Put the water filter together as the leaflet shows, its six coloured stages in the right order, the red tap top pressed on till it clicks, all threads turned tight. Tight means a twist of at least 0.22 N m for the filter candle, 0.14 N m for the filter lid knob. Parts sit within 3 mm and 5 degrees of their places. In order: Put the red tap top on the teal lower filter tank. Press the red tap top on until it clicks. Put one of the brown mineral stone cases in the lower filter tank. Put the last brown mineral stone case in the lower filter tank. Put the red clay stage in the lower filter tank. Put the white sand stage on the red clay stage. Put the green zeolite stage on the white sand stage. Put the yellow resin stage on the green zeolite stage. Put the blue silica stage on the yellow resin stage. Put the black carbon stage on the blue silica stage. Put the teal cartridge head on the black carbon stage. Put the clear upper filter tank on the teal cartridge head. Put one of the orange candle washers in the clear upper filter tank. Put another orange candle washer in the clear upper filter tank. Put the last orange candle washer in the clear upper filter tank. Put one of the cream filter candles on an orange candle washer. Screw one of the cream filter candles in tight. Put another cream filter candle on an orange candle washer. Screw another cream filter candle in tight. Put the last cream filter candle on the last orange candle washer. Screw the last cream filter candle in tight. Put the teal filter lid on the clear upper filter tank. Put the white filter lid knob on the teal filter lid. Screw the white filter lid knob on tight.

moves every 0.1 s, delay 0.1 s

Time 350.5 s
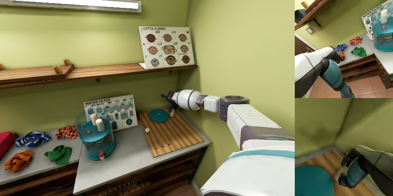C531 R565666471493599508572499569039t521528653i534587654m509588654e604575352 L356616281500600501555500417119t521513652i530370654m506370654e362596148 E467531

Rt500503500i500496500m500496500
Rt500503500i500496500m500496500
Rt500503500i500496500m500496500
Rt500499500i500495500m500501500
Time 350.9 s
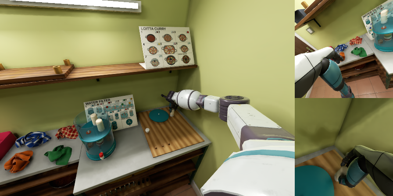C531 R565666471493599508572499569033t522530653i534583655m509584654e604575352 L356616281500600501555500417119t521513652i530370654m506370654e362596148 E467531

Rt500503500i500499500m500499500
R500499500t501510498i499497499m500496499
R500493500t501513498
R499485499t501509498
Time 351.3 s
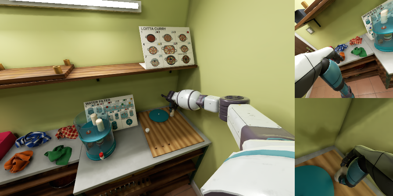C531 R565665471493599508572499569031t522532653i533583655m509584654e604574352 L356616281501600500555500417119t521513652i530370654m506370654e362596148 E467531

R493474496500499500500t501509498i500495499
R485465491500497500500m500495498e512483497
R475460484500494500500t501511498e514481496
R466459477500492500500t501512497i499494498m500494498e514483496
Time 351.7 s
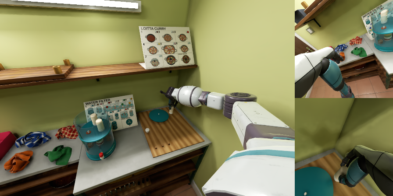C531 R559651467493599509569499572031t522532653i534582655m509584654e609568351 L356616281500600501555500417119t521513652i530370654m506370654e362596148 E467531

R458462473499490500500t501514497i499493498m500493498e511487496
R454466472499488500500e507489498
R452469471499486501500t501516496i499491498m500491497e505490499
R451472470499485500500e502493500
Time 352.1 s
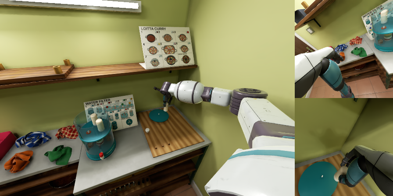C531 R540636455491599507555499583030t522532653i534582654m509583654e613563350 L356616281501600501555500417119t521513652i530370654m506370654e362596148 E467531

R450475469499484500500e500494501
R448475469499483501500e498494502
R448476468499482501500e496496503
R448476468499481500500e493495505
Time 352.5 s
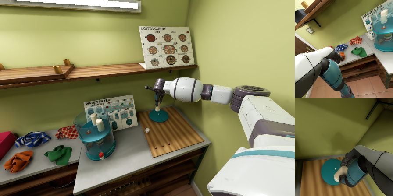C531 R518625441490599505533498594030t521532653i534582654m509583654e612561350 L356616281500600500555500417119t521513652i530370654m506370654e362596148 E467531

R449476469499481500500
R449476469499480500500
R449476469499480501500
R448477468499480501500e485496509
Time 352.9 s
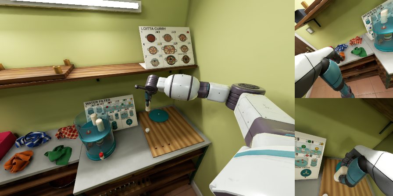C531 R496614427490599502504499600030t521532653i534582654m509583654e608560353 L356616281500600500555500417119t521513652i530370654m506370654e362596148 E467531

R449477469500480501500e482495510
R449475469500480500500e480495511
R449476469499480500500e477496511
R449477469499481501500e474496512
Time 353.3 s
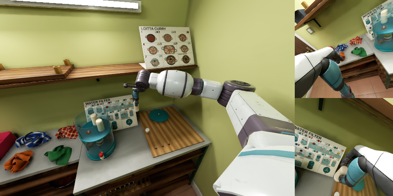C531 R474604413490600499474499597030t521532653i534582654m509583654e598558358 L356616281500600500555500417119t521513652i530370654m506370654e362596148 E467531

R449476469500481501500e472495512
R448477468500481500500e468496513
R448475468500481500500e466494512
R449476468499482501500e464494511
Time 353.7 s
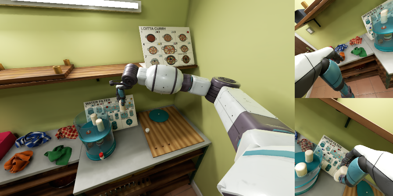C531 R451594399491600496448499585030t521532653i534582654m509583654e584555363 L356616281500600500555500417119t521513652i530370654m506370654e362596148 E467531

R450478469499483501500e462494510
R450479469500484500500e459494510
R448481468500484500500e456494508
R447486467499484501500t503516496e455496506
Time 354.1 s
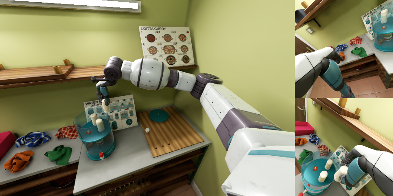C531 R429585384493600494428499569030t521532653i534582654m509583654e566553368 L356616281500600500555500417119t521513652i530370654m506370654e362596148 E467531

R450492469500486501500e457498504
R455503472500489500500e459503503
R464512477500492501500e468507501
R473520484500494501500
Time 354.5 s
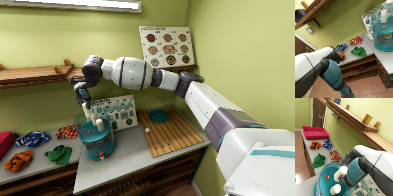C530 R410585372494600493417500556030t523532653i534582654m509583654e549553369 L356616281501600500555500417119t521513652i530370654m506370654e362596148 E467531

R484529490500496501500
R492536494
R497531498
R499522500
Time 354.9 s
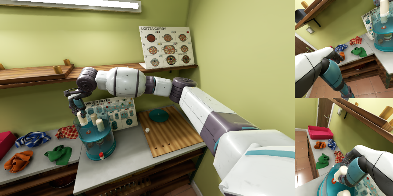C531 R405599369494600492415499553030t523532653i534582654m509583654e545560368 L356616281501600500555500417119t521513652i530370654m506370654e362596148 E467531

R500511500
R501505500
hold
hold
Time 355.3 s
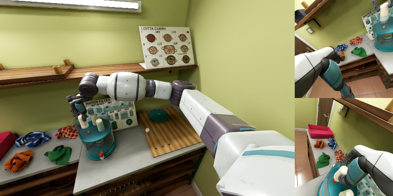C531 R404602369494600492415499553030t523532653i534582654m509583654e545562368 L356616281500600501555500417119t521513652i530370654m506370654e362596148 E467531

hold
hold
R500499500
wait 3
R500511502e501501500
R500522504501500500500
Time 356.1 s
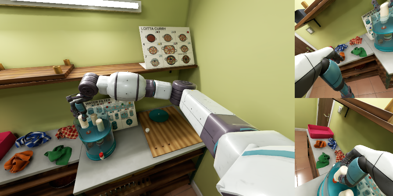C531 R404602369494600492415499553030t523532653i534582654m509583654e545562368 L356616281500600501555500417119t521513652i530370654m506370654e362596148 E467531

R501527504
R500524502501500500500
R500518501
R500512500
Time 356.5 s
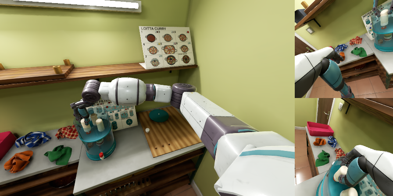C531 R405613370494600494415498553030t523532653i534582654m509583654e546567367 L356616281501600500555500417119t521513652i530370654m506370654e362596148 E467531

R500509500t501516496
R500508499
hold
R501503500500502500500
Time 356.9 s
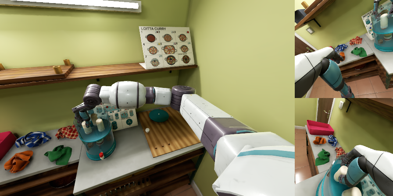C531 R404617371494600494415498553030t522532653i534582654m509583654e546569367 L356616281500600501555500417119t521513652i530370654m506370654e362596148 E467531

R501503500500509500500
R501503499500515500500e495501500
R500503499500518500500
R500503499500519500500
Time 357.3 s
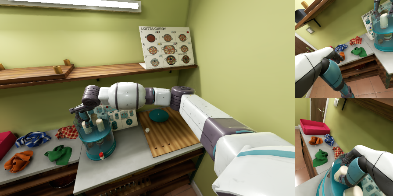C530 R404617371492600495424498565029t522533653i534582654m510583654e544569366 L356616281501600500555500417119t521513652i530370654m506370654e362596148 E467531

R500502499500519499500
R500503500500518499500
R500503500500516499500
R501502499501513499500e490500499
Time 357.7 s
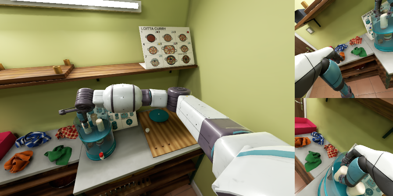C530 R404616370491600497444498583030t522532653i534582654m510583654e539571366 L356616281501600500555500417119t521513652i530370654m506370654e362596148 E467531

R501503500501507500500
R500503500500503500500
hold
hold
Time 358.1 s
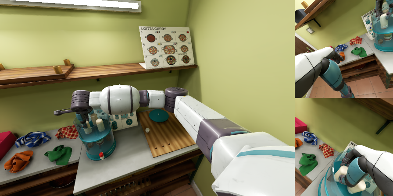C530 R404617371491600498453497588029t522532653i534582654m510583654e537571366 L356616281500600501555500417119t521513652i530370654m506370654e362596148 E467531

hold
R500503500500499499500t501508499i499496499m499496499
Rt500501500i500500501m500499500
Rt500499500i500501500m500501500
hold
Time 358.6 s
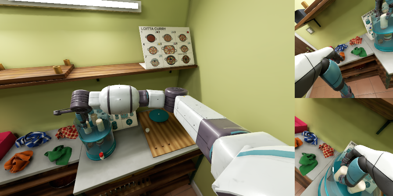C530 R404617371491600498452498588031t522531653i534583655m509584654e537571366 L356616281500600501555500417119t521513652i530370654m506370654e362596148 E467531

Rt500499500i500501500m500501500
R500499500i500501500m500501500
R501491499t500495500i500505500m500505500
R500484499t500494500i500506500m500506500
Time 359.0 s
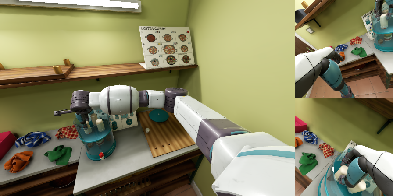C531 R405617370492600498452498588035t522530653i535584655m509586654e537570365 L356616281501600501555500417119t521513652i530370654m506370654e362596148 E467531

R500481499501501499500t500496500i499505500m500504500
R499483499501501496500t500499500
R499489499502500494500e488486501
R499495499502500494500e489487500
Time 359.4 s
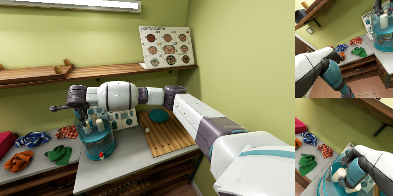C531 R404609370495600499453498588044t522525653i534590655m509590654e534565366 L356616281500600501555500417119t521513652i530370654m506370654e362596148 E467531

R499499499501500496500
hold
hold
hold
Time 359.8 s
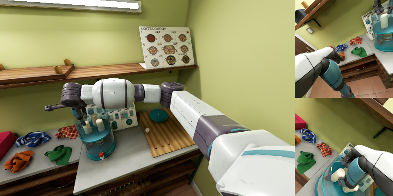C531 R404609370500600501452499588044t522525653i534590655m509590654e532564366 L356616281501600500555500417119t521513652i530370654m506370654e362597148 E467531

hold
hold
hold
R499501500
hold
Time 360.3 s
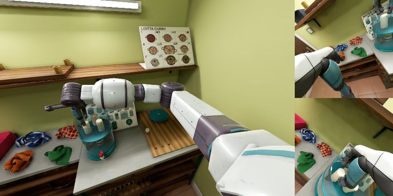C531 R404609370500600501452499588044t522525653i534590655m509590654e532564366 L356616281500600501555500417119t521513652i530370654m506370654e362596148 E467531

hold
hold
R500500500500488500500t500504500i500495500m500497500
R500500501500475500500t500507500i500492500m500493500
R502500501500466500500t500510500m500490500
